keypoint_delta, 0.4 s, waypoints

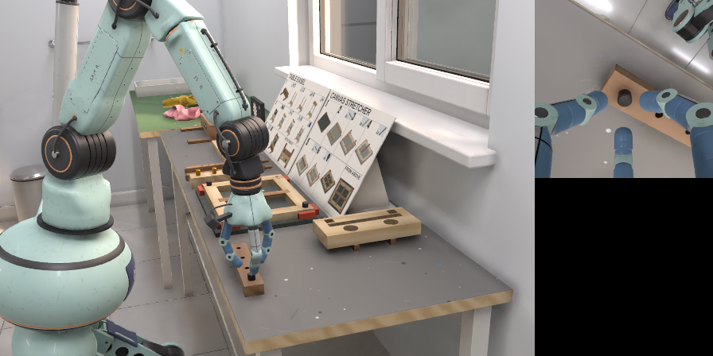R -56 520 1032, 0 100 1, -26 0 96, 34, tips 0 -25 147, 22 12 147, -22 12 146. Base. Camera 585, -1 32 95, 100 5 0

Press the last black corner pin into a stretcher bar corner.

R500512502498500508503501489t500506500i495497500m504499501 B500500500
